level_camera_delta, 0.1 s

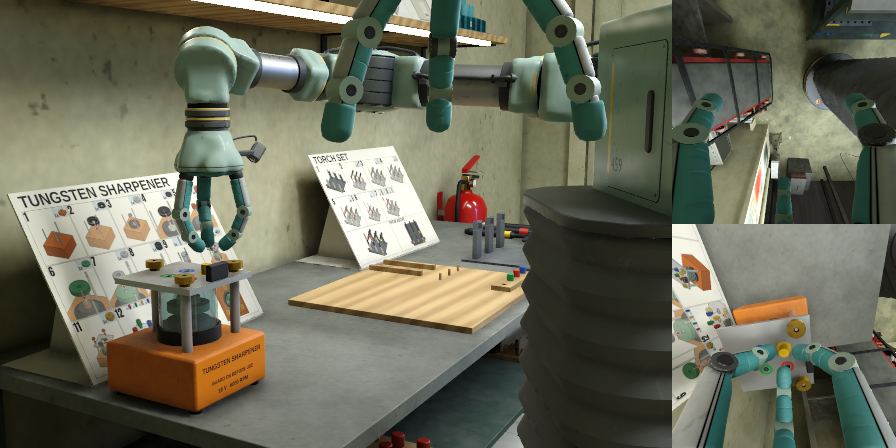R -172 189 1045, -1 100 0, 33 0 -94, 23, tips 0 -19 147, 17 10 147, -17 10 147. L 73 11 488, 0 100 0, 2 0 100, 142, tips 0 82 147, 71 -41 147, -71 -41 147. Base. Camera 397, 0 16 99, 100 0 0

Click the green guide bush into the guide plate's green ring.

R535497535500501500501t500501500i500500500m500500500 L500500500500500500500 B500500500
